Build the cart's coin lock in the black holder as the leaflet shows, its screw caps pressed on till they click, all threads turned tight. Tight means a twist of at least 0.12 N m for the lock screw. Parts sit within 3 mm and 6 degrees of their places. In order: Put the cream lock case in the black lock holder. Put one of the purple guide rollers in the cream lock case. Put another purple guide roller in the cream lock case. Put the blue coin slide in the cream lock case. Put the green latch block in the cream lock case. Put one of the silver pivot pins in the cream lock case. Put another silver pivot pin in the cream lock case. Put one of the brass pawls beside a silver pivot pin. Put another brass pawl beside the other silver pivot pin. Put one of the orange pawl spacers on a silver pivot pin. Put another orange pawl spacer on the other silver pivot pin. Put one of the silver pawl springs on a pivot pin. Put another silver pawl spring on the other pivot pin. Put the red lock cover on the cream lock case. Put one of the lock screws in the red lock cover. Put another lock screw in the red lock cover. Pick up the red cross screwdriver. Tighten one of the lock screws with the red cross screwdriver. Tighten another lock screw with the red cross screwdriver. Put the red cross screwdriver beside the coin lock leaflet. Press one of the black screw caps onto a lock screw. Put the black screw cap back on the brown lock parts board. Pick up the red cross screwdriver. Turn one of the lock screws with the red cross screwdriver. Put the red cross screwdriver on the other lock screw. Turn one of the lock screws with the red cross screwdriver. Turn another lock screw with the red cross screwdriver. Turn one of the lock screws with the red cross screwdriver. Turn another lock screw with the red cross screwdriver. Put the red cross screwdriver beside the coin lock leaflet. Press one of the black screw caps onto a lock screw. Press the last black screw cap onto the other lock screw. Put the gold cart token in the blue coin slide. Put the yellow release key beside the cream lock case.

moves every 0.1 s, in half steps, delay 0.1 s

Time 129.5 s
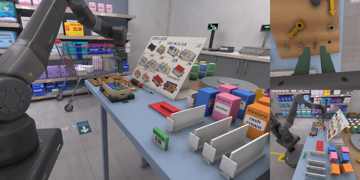C519 R476561489500600500451500587018e431466417

R499510498
R499502498
hold
hold
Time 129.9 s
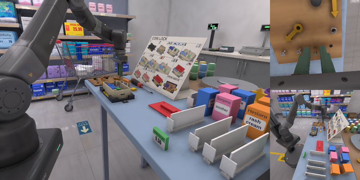C519 R476564489500600500451500587018e432467417

R499498498500500500482
hold
hold
hold
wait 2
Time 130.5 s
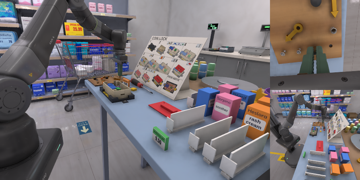C519 R476564489500600500451500587005e432467417

R501490498
R501478498
R500458494
R498442485
R497438464
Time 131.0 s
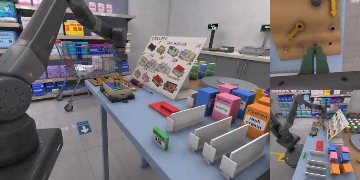C519 R476558489500600500451500587005e431464414

R496448439
R494464414
R493482395
R493494386
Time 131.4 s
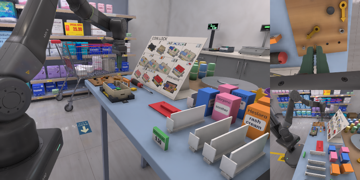C519 R475548474500600500451500587004e428453400

R493498386
R493498386
R494498384
R494498384
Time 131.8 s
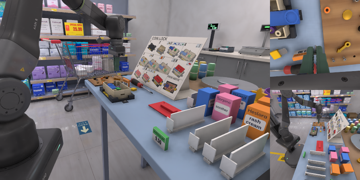C519 R474548450500600500451500587005e424444383

R494498384
R494502391
R496504399
R496514422
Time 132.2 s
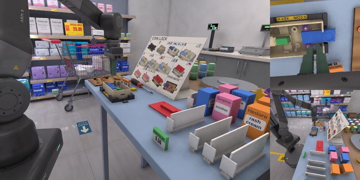C519 R473548427500600500451500587005e419439368

R498524454
R499534479
R500538494
R499530498
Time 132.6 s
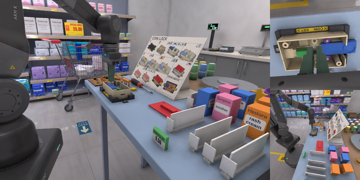C519 R472554418500600500451500587005e420439368

R500514500
hold
hold
hold
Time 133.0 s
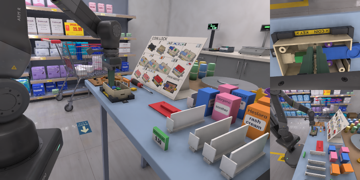C519 R472557418500600500451500587005e421439369

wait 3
R499504498
R500510500
R500516500
R500518500
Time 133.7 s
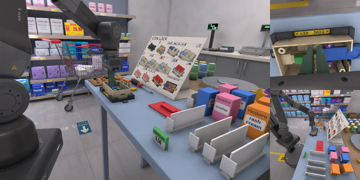C519 R472559418500600500451500587005e421440370

hold
hold
R501500498
hold
